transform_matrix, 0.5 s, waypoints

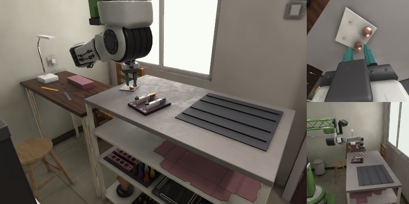R 735 399 899, 0 1 -100, 87 -50 0, 36. Base. Camera -81 -412 1321, 71 56 -44, 61 -79 -1
matrix: 0.497 0.868 0.000 0.735 0.868 -0.497 0.006 0.399 0.005 -0.003 -1.000 0.899; gripper: 0.036
base: 0.000 0.000 0.000

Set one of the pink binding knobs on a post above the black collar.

matrix: 0.506 0.863 0.002 0.735 0.863 -0.506 -0.001 0.398 0.001 0.002 -1.000 0.880
